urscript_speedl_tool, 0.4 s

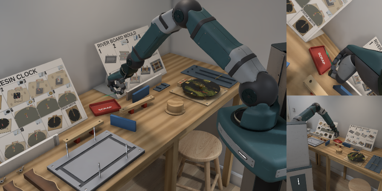R -125 736 1371, 3 99 11, -78 -5 62, 0, tips 18 35 106, 19 54 108, 7 44 68. Base. Camera 1682, 0 48 88, 100 0 0

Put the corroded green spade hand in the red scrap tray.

speedl(in_tool([-0.010, 0.099, 0.038, -0.01, -0.15, -0.20]), a=5)
rq_move(255)
set_thumb([0.000, 0.000, 0.000])
set_index([0.000, 0.000, 0.000])
set_middle([0.000, 0.000, 0.000])
set_base([0.000, 0.000, 0.000])
